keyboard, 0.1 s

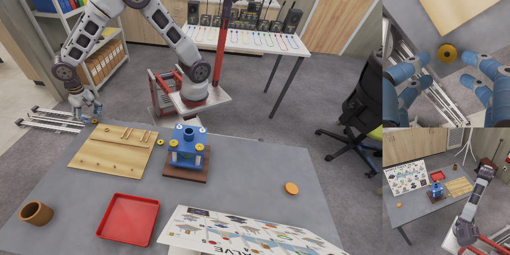R -461 590 603, 1 100 1, -63 1 -78, 40, tips 18 -28 146, 18 28 146, -18 27 146, -18 -28 146. Base. Camera 1422, 3 73 68, 100 -4 0

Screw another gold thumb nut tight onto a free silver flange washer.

> f5 x1
